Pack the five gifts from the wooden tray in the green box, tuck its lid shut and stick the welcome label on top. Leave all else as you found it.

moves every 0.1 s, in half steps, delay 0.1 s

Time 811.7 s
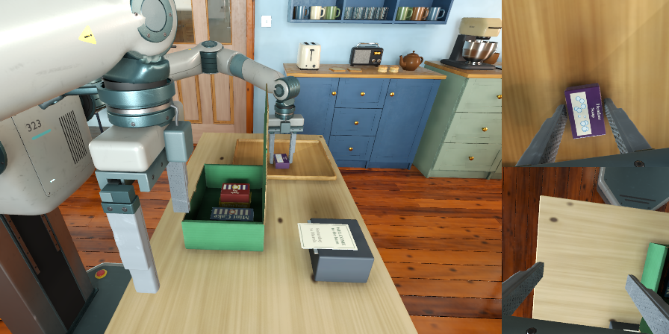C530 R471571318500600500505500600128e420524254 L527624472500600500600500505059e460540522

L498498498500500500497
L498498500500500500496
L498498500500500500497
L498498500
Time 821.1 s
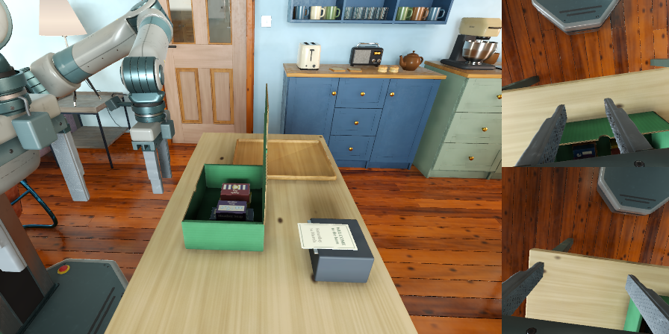C530 R429571325500600500504500600128e378524260 L444599396500600501503499600060e425510476

hold
hold
hold
hold
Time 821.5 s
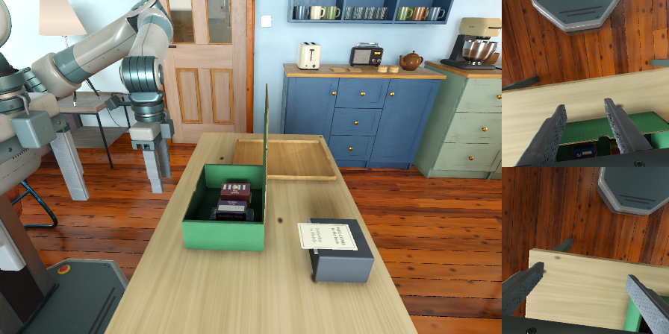C530 R428570325500600500504500600128e378524260 L443599396500600501503499600060e425509476

hold
hold
hold
R511496511500498498500 L509488509498502498500
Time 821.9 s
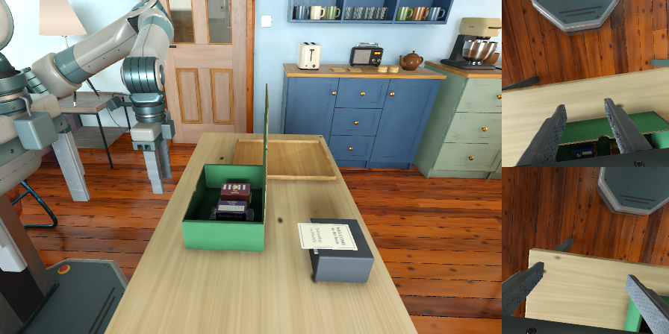C530 R428571325500600500504500600128e378524260 L443599396500600501503499600060e425509476

R528492519502496498500 L522478518498504496509
R557488536504492496500 L544462531495508495500
R580484549507488491500 L561448543493512493513
R598482561507486489500 L575436552491514491500
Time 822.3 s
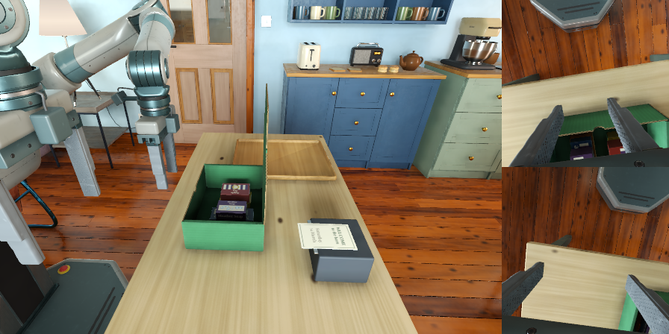C530 R434570328501600502502498600128e381523262 L448595399502600499506501600075e424509479

R606480564509484489493 L581430557491516491507
R608478566509484489500e566488563 L585426558491516489500e488496552
R608480566509484489500e564488565 L587426558491516489506e487496546
R608478566509484487500 L587424558491516489500
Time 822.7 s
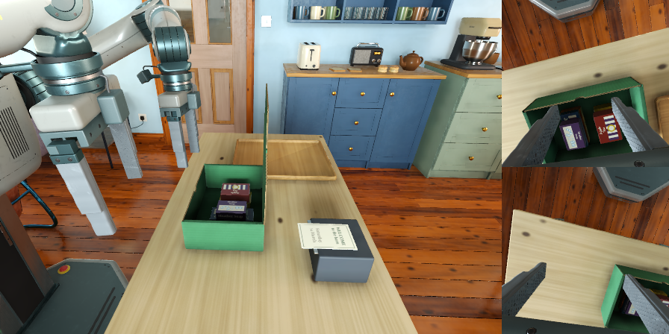C530 R454566339507599508491493599121e394521274 L463583409507599492516506598088e422508491

R608478566509484487500 L585426558491516489507
R608478566509482487500 L586426560493516489500
R610480565509484487496 L588426560493516489507
R610478565509484487500 L589428558493518489500
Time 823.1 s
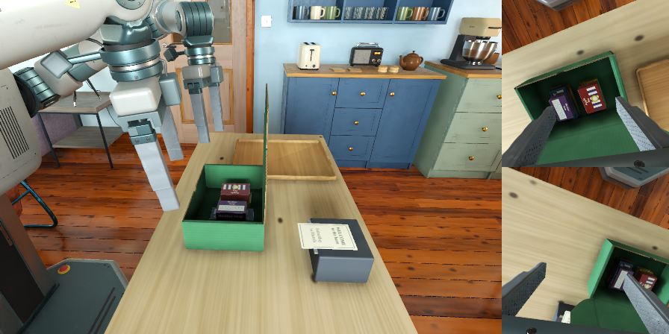C530 R470563348511599512483490598121e401520282 L476572417511599487524510596102e421509495

R608478566509484487500e556498586 L591430556491518489508e502508504
R608478566509484487500 L595436551490518487500e507510493
R608478566508484485500 L598444545490516487507e514514480
R606478564509484487500 L599458535490516487500e522522465
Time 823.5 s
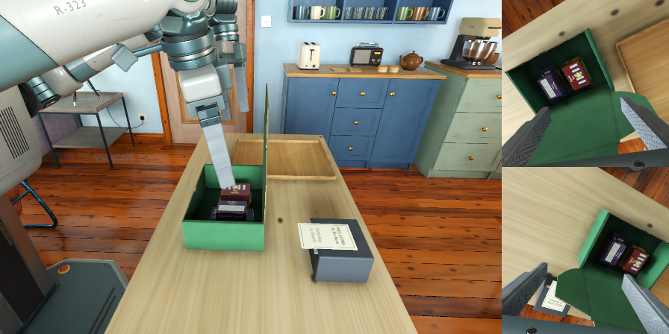C530 R488560359516597518473486595117e411520296 L491561426515597481535513593117e421510497

R602480560507484487500 L594472525491516489500e525526455
R583484551507488489500 L578486515493512491500
R561486539505492491500 L559494507495510493500
R533490522503496494500 L532496502
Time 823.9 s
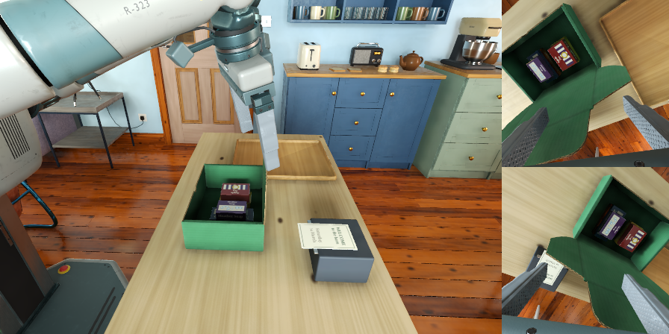C530 R504558368519595524464484592117e419520312 L507557430518595474543516589117e424513492

hold
R502496502 L502498500
L498498498
hold
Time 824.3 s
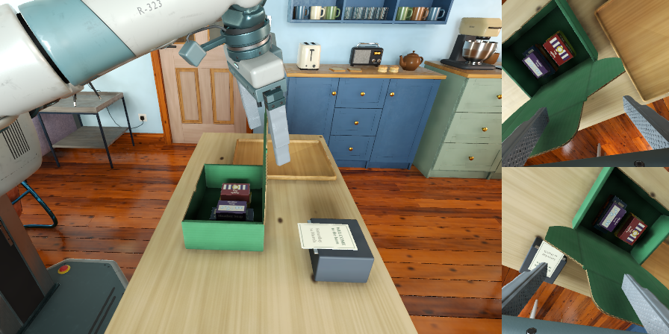C530 R507557370521595525463484591117e420520317 L510557430519595473545516588117e425514489

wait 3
L496498498
hold
L496498498
hold
hold
R498508498 L498508498
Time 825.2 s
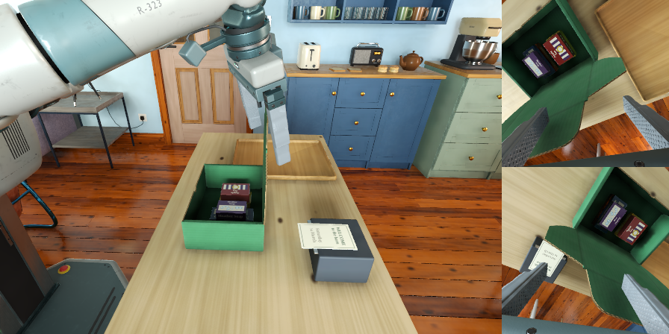C530 R507557370521595525463484591117e420520317 L510557429519595473545516588117e425514489

R498520496500498498500 L498520498
R498542496 L498540500
R498556498500500500500 L498554500498498500500
R498562498500504502500 L498562500498494500500
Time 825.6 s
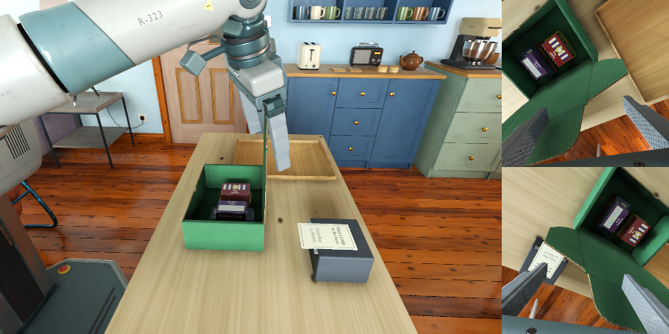C530 R507561370522594525462485591117e420522316 L510561429519595473545516588117e426516490

R498556500502512504495 L496558502496488502495e506524517
R496540498505522505500 L494540503495478505500e505516511
R492520497507532507500 L492520503493470509500e501508506
R486506498509536509500 L486506502493464511500
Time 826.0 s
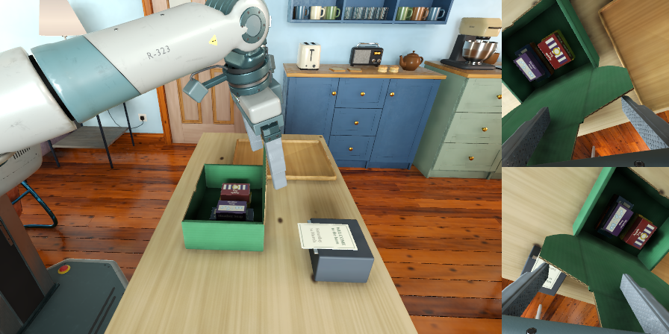C530 R508570369521595525470482594112e421527312 L510570429519594473538518591112e426520494

R480498500509540511492e495492493 L482498502491460511496
R476496503509542511500e493492489 L476496499491458511500
R474498503509546511500 L473494497489454513495
R472504505513550507500 L473494495492454515500
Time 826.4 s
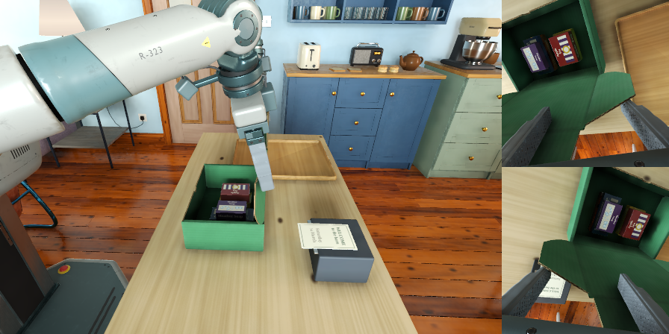C530 R505570370521595525492476597104e420527310 L507570430519594473516524596103e425519496

R472512505514554502500 L475494493492454517493
R471518507516556496500 L475496491494458519500
R471522507517556492500 L476496487494460521493
R473522511519556492500e476504452 L478498486494464519500e505494477
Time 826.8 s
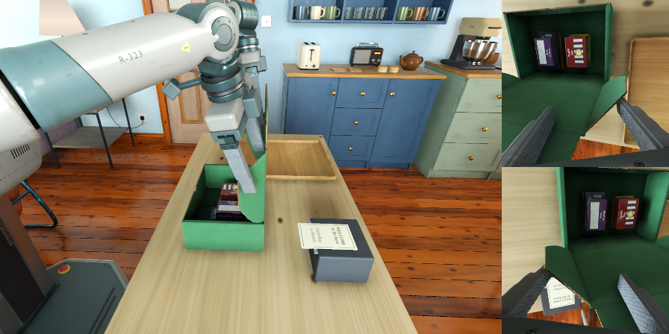C530 R501572371528593524521469593104e417527303 L503570429517595473490529595089e424517498

R475524513521554491496 L482498484494466519494e505494475
R480522516521550493500 L484500484494468517500
R482520518521546493500 L486498484496470517494
R486518518520540496500 L490500483498472514500
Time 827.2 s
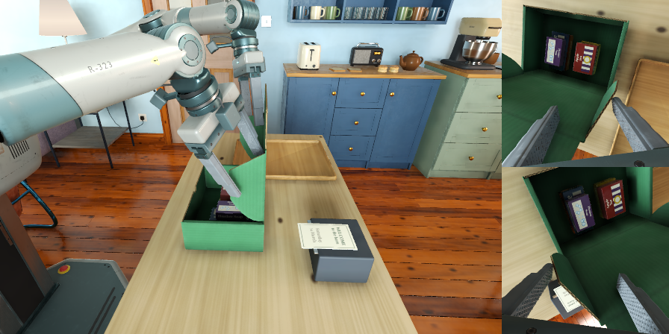C530 R497576373542588524546457577100e412527294 L500570426511596473466529590077e424515494

R490516515516534498482 L492500487499478510487
R489514509508524499500 L491502493503484506500
R486514504496512498467 L488504499508494503477
R479518494479498496500 L485506510518506498500
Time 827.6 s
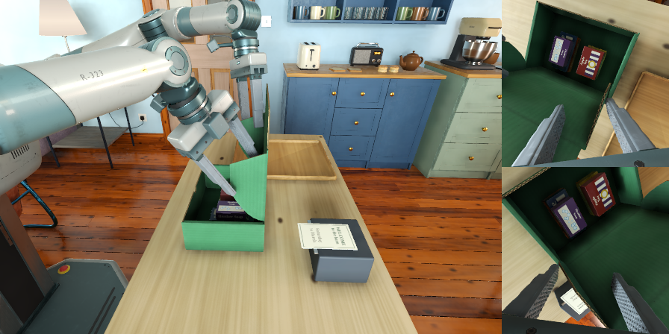C530 R496579375546586522557452567068e412527293 L500570425510596475456527586049e425515492

R474520487465484494475 L482508516526520495484
R474518483451468494500 L482508518529532493500
R476514483445454492490e508472531 L482506518532542494489
R480510488443442495490e508474531 L488504514528548495500
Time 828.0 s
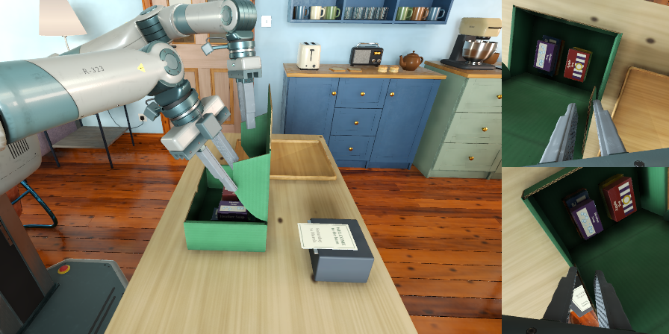C530 R492582373547588510549465580020e412525295 L497572427510599487467515593015e424513490

R485506494447438496495e505478528 L489502509524548495500
R490502497454440499500e507484525 L493500505518544498500
R494500499462450500486 L495498505514536498486
R496498496474466501500 L495498507508524499500
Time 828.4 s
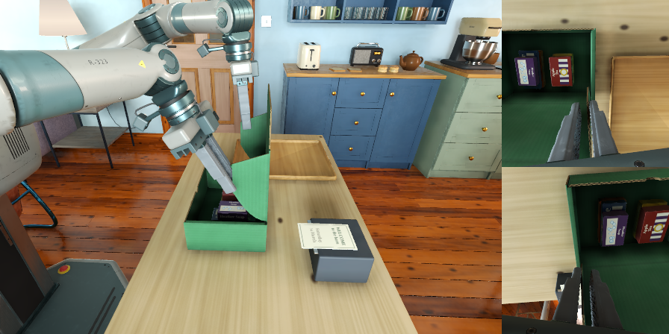C530 R490584371547588500518491598004e413521299 L496572429511599498493503600003e424512487

R497498492486484500500 L495498509
L497498506500506500500
R498498496 L496498502
R494500499499500492500 L490500501499500494500
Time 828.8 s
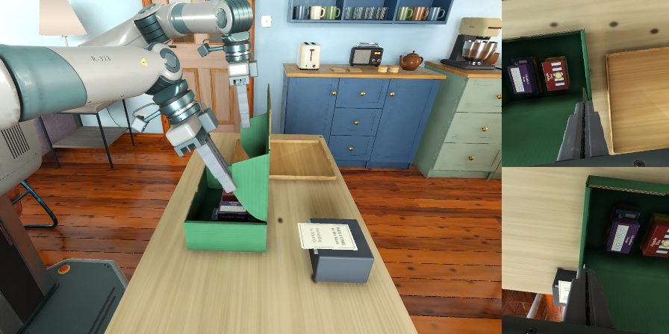C530 R489584370547588496507500600002e413519301 L496572430511599500501500600002e425512487

R488506499498500486500 L482504502500500486500e485486530
R482514500499500474500 L470510502499500476500e474478553
R476520501498500466500 L462516502498500468500
R472524501497500460500 L456522503497498460500
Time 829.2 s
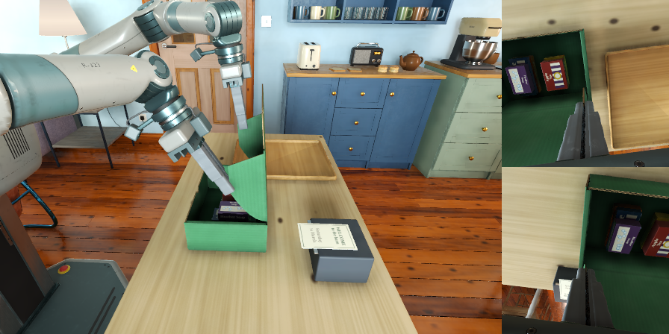C530 R488586370554584496507500600002e412520298 L493574430519598500501500600002e422510491

R472528501497500456500 L454526503499498456500
R474530501497500454500e507534487 L454530503499500454500
R474534499497498454500e511542493 L454534503499500454500
R478536499497496456500e516554498 L456538503499502456500
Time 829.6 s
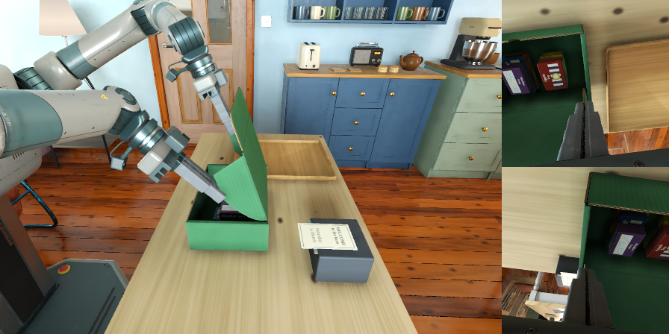C530 R483591370576565496506499600002e412526294 L485579431547588499501501600002e415505506

R480536498497496458500e518562500 L458540501499502458500
R484536498495496460500e521564504 L464540500499502460500
R486532498496498462500e521564510 L468538500498502464500e507516505
R490526499496498468500 L476530501498500470500
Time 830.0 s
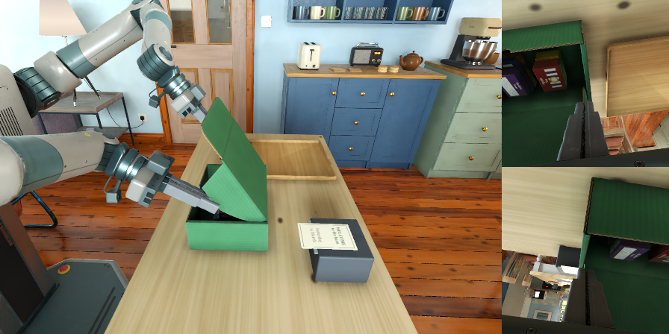C530 R481597370588547497504500600002e414533293 L480585431564577498502501600002e413505509

R492518499497498474500 L480524500499500476500
R494510501498500484500 L486514500498500486500
L492506499
hold
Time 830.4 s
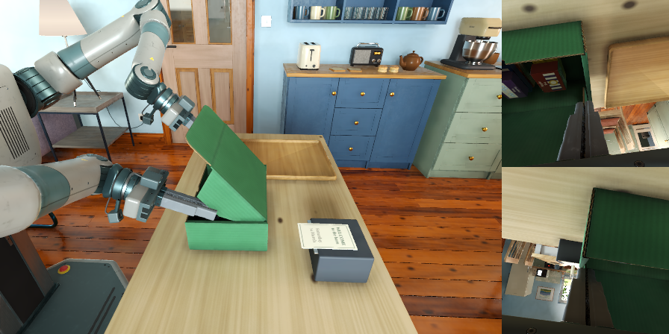C530 R480601370594535497503501600002e416542294 L478589431574567497502501600002e415508509

hold
hold
L496498498500500500522
hold
hold
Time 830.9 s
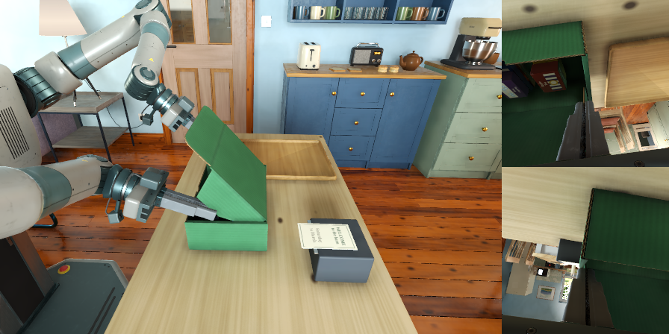C530 R480601370594535497503501600002e416542295 L477589431574567497502501600017e415508509

hold
L492492503
L482484504
L467468512498498500504
L454454524496492502500
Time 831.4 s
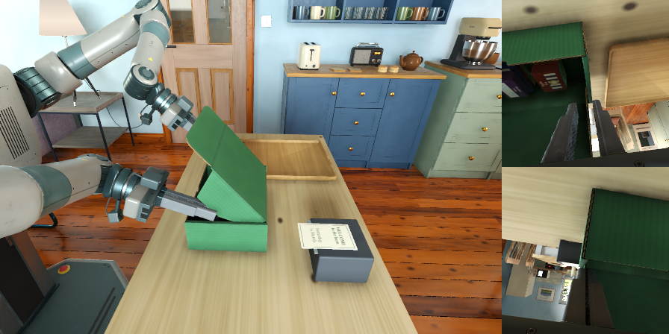C530 R480601370593536497503501600002e416542295 L476589431574567497502501600024e415507509

L456446550489476511500e458464535
L474448584480454520500e451470548
L503446590473436529510e460474537
L531438571468426534500e481478506
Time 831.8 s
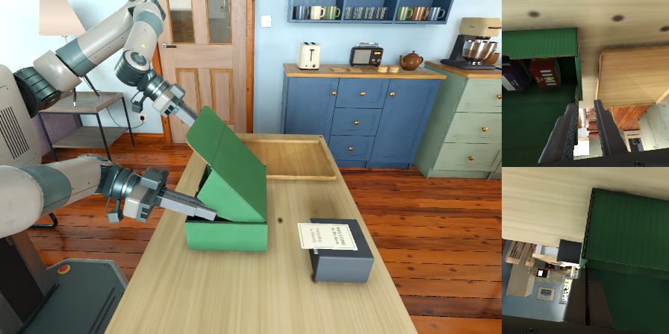C530 R480601370593536497503501600002e416542295 L470581438571571502492506599028e408502514

L554424534468424536511
L567412502468424536500
L570410480468424536512
L564414462468426536500
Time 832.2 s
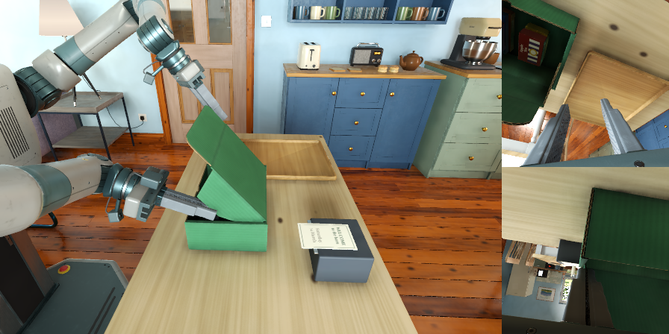C530 R480601370593536497503501600002e416542295 L478570446552585514450517585049e407498513

L553426437468428534509
L535446403470430532500e553504353
L517466373471434530507e551514339
L501482355475438525500e545522338
